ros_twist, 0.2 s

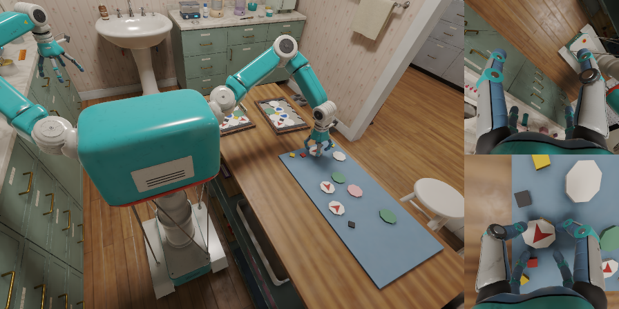R -118 -689 49, -9 -18 -98, -79 61 -5, 62, tips 0 -38 123, 38 0 123, 0 38 123, -37 0 123. L 498 282 274, 0 0 -100, 0 -100 0, 126, tips 0 73 123, 73 0 123, 0 -73 123, -73 0 123. Base. Camera -598 10 768, 60 -32 -74, -41 -91 6

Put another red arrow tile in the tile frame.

right_twist: {linear: {x: 0.003, y: 0.003, z: -0.011}, angular: {x: -0.12, y: 0.09, z: 0.55}}
right_gripper: {position: 0.062}
right_thumb: {thumb_x: 0.000, thumb_y: 0.000, thumb_z: 0.000}
right_index: {index_x: 0.000, index_y: 0.000, index_z: 0.000}
right_middle: {middle_x: 0.000, middle_y: 0.000, middle_z: 0.000}
right_ring: {ring_x: 0.000, ring_y: 0.000, ring_z: 0.000}
left_twist: {linear: {x: 0.000, y: 0.000, z: 0.000}, angular: {x: 0.00, y: 0.00, z: 0.00}}
left_gripper: {position: 0.126}
left_thumb: {thumb_x: 0.000, thumb_y: 0.000, thumb_z: 0.000}
left_index: {index_x: 0.000, index_y: 0.000, index_z: 0.000}
left_middle: {middle_x: 0.000, middle_y: 0.000, middle_z: 0.000}
left_ring: {ring_x: 0.000, ring_y: 0.000, ring_z: 0.000}
cmd_vel: {linear: {x: 0.000, y: 0.000}, angular: {z: 0.00}}
